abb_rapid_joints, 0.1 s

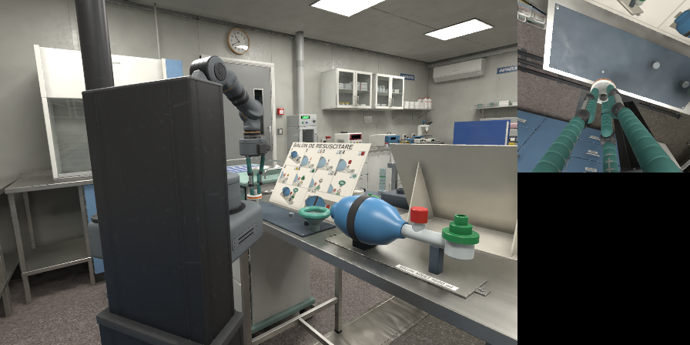R joints -73 82 27 97 -18 66 125, 475 91 978, 0 0 -100, 48 -88 0, 20. Torso joints 757. Base. Camera -453 -357 1199, 90 41 -15, 41 -91 -4
MoveAbsJ [-72.5,81.6,26.7,97.3,-17.8,65.7,124.6], vmax, fine, tool0;
g_MoveTo 20.0;
Set_torso [757.1];
Set_base [0.0,0.0,0.0];

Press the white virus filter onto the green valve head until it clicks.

MoveAbsJ [-72.3,81.9,26.0,97.5,-17.9,66.1,124.0], vmax, fine, tool0;
g_MoveTo 9.4;
Set_base [0.0,0.1,0.0];
